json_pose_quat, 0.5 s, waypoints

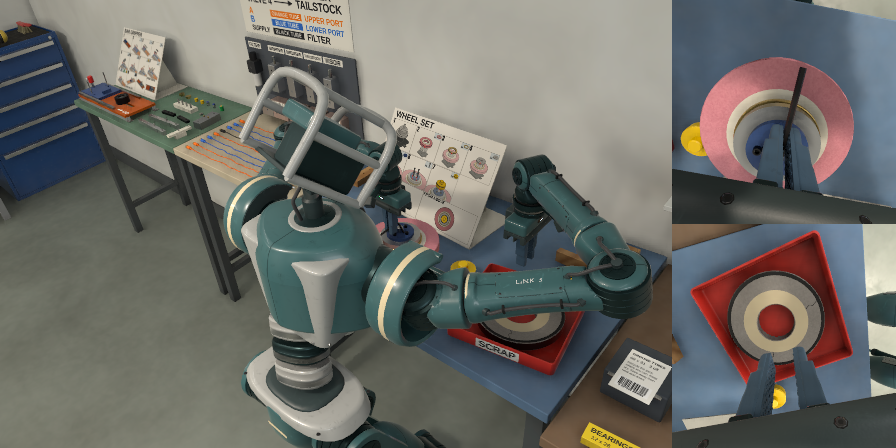R 375 -250 214, 1 1 -100, -100 1 -1, 20. L 346 106 156, 1 2 -100, 7 100 2, 4. Base. Camera -505 -693 1007, 53 63 -57, 70 -70 -13
{"right": {"position": [0.375, -0.250, 0.214], "rotation": [0.005, -0.703, 0.711, 0.001], "gripper": 0.020}, "left": {"position": [0.346, 0.106, 0.156], "rotation": [0.002, 0.035, 0.999, 0.008], "gripper": 0.004}, "base": [0.000, 0.000, 0.000]}

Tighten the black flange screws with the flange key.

{"left": {"position": [0.349, 0.118, 0.157], "rotation": [0.003, 0.146, 0.989, 0.011], "gripper": 0.000}}
